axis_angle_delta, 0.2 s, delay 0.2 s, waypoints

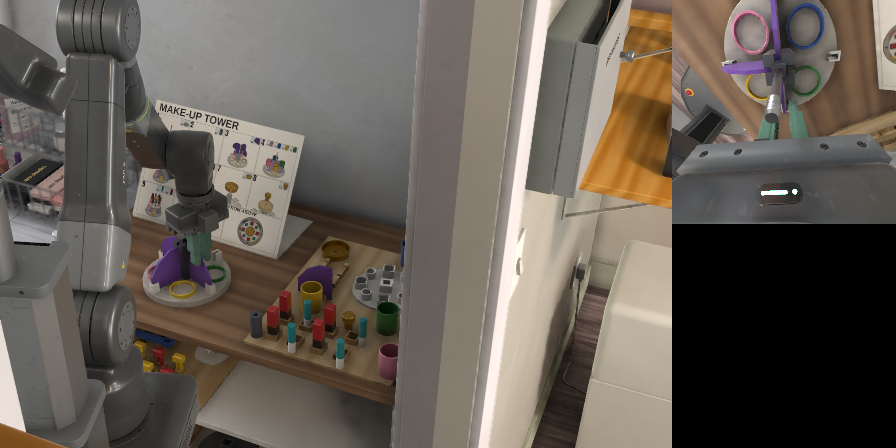R 450 -76 87, 0 0 -100, 76 -65 0, 13. Base. Camera -1002 -455 1126, 84 7 -55, 9 -100 1

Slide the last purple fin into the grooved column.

position: 0.2 -2.0 4.0; rotation: 0.23 -0.22 -0.95 0.1
base: 0.0 0.0 0.0
